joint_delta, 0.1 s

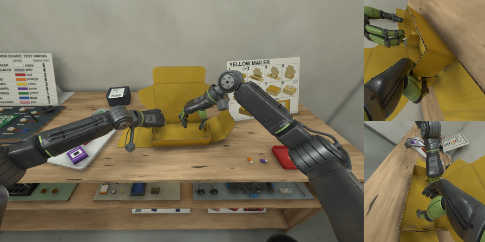R joints 74 25 -55 81 86 -80 -28, 537 -43 101, 3 1 -100, 22 97 2, 46, tips 15 16 125, 21 77 125, 4 78 125, -13 79 122, -27 80 109. L joints 76 43 -81 96 60 -37 -34, 614 119 42, 69 11 -71, -16 99 -1, 0, tips 17 -37 106, 19 -51 107, 7 -45 63, -10 -42 56, -22 -42 51. Torso joints 293. Base. Head 0 39. Camera 106 1 473, 78 0 -63, 0 -100 0

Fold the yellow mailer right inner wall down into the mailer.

R485574511654490495645499t500500500i500500500m500500500r500500500l500500500 L492497494492499503498501t504479486i505520483m500500500r500500500l500500500 B500500500 E501501
